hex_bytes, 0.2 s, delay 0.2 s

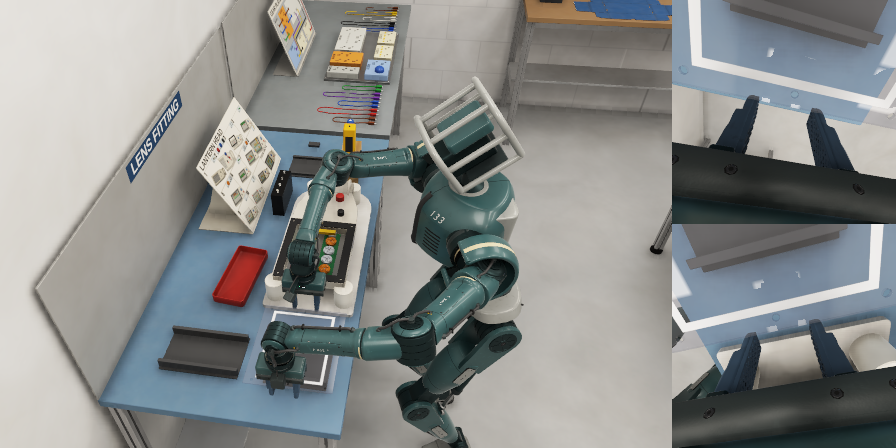R -109 1270 1041, 0 100 2, -99 -1 15, 50. L -152 1269 775, -1 100 -1, 99 1 -15, 50. Base. Camera 1364, -1 68 73, 100 2 0

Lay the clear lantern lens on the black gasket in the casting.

64F81075E8008008008B49B27F17687F87FC80D8C3800800800
